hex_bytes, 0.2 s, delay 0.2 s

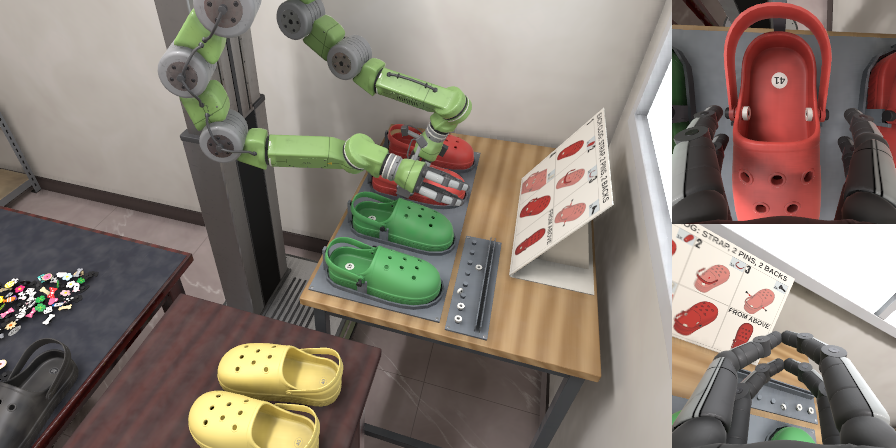R 257 683 874, 90 20 -38, -25 -46 -85, 0, tips 18 -9 146, 18 4 146, -18 6 146, -18 -7 146. L 197 842 1179, -33 93 14, 34 -3 94, 126, tips 19 75 146, 18 -76 146, -18 -76 145, -18 76 145. Base. Camera 898, -2 66 75, 100 3 0

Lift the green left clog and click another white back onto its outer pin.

800800800800800800FFF80080080080080080080080080080080080082E8486F5800800800000800800800800800800800800800800800800800800800
